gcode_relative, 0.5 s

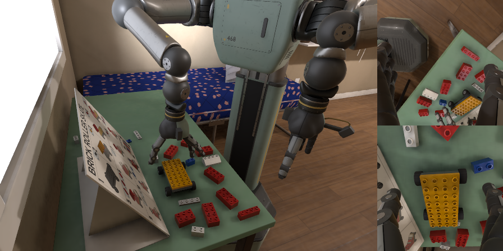R 486 -30 67, 3 -2 -100, -85 53 -4, 122, tips 0 -70 147, 23 102 130, 0 71 148, -23 99 132. L 378 298 171, -1 0 -100, 100 -1 -1, 126, tips 0 76 145, 23 -74 147, 0 -74 147, -23 -74 147. Base. Camera 927 355 530, -70 -51 -50, -62 79 5

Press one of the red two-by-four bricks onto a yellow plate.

T1 G91 G1 X-5.9 Y-5.9 Z12.7 A0.4 B0.4 C5.4 S117.1
T1 M100 (thumb) 0.0 6.8 -0.2
T1 M100 (middle) 0.0 -9.9 0.4
